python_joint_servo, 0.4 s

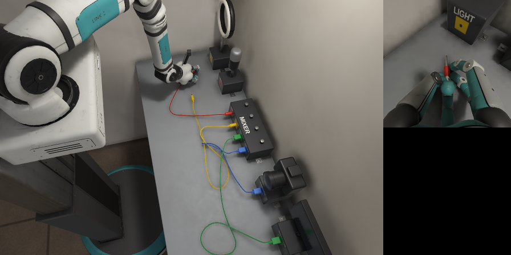R joints -46 87 89 6 -44 143, 496 432 16, 56 49 -67, -2 -80 -60, 19, tips 0 17 124, 22 -7 147, 9 11 147, 13 -17 91, -14 -5 147. Torso joints 956. Base. Camera 300 -390 936, 11 49 -87, 97 -23 0
arm.servo_j([-0.809, 1.513, 1.550, 0.104, -0.765, 2.501])
arm.gripper.move(0.019)
arm.move_thumb(0.000, 0.017, 0.124)
arm.move_index(0.022, -0.007, 0.147)
arm.move_middle(0.009, 0.011, 0.147)
arm.move_ring(0.013, -0.017, 0.091)
arm.move_little(-0.014, -0.005, 0.147)
torso.move(0.956)
base.move(0.000, 0.000, 0.000)

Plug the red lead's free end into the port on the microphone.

arm.servo_j([-0.809, 1.515, 1.548, 0.103, -0.763, 2.501])
arm.gripper.move(0.014)
arm.move_thumb(0.000, 0.019, 0.121)
arm.move_index(0.015, -0.005, 0.147)
arm.move_middle(-0.004, -0.002, 0.134)
arm.move_ring(0.013, -0.017, 0.093)
arm.move_little(0.003, 0.004, 0.134)
